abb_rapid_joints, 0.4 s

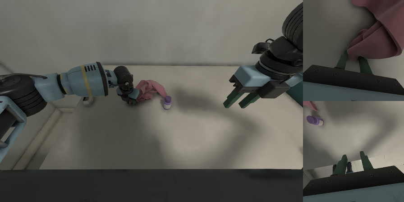R joints 126 61 -75 127 -73 105 -111, 381 -265 245, 0 0 -100, -1 -100 0, 40. L joints 110 26 -99 85 -100 75 -139, 566 121 13, 9 0 -100, -35 -94 -3, 33. Torso joints 400. Base. Head 0 52. Camera 191 -1 498, 62 0 -78, 0 -100 0
T_ROB_R: MoveAbsJ [125.7,61.1,-75.4,127.0,-73.0,104.8,-110.5], vmax, fine, tool0;
T_ROB_R: g_MoveTo 39.7;
T_ROB_L: MoveAbsJ [110.4,25.5,-99.2,85.2,-99.8,74.7,-138.7], vmax, fine, tool0;
T_ROB_L: g_MoveTo 33.4;
Set_torso [400.2];
Set_base [0.0,0.0,0.0];
Set_head [-0.1,51.5];

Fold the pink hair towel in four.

T_ROB_R: MoveAbsJ [125.7,61.0,-75.5,126.9,-73.0,104.8,-110.6], vmax, fine, tool0;
T_ROB_L: MoveAbsJ [110.2,25.7,-99.4,85.3,-100.5,74.2,-138.1], vmax, fine, tool0;
T_ROB_L: g_MoveTo 25.5;
Set_base [0.1,0.2,0.0];
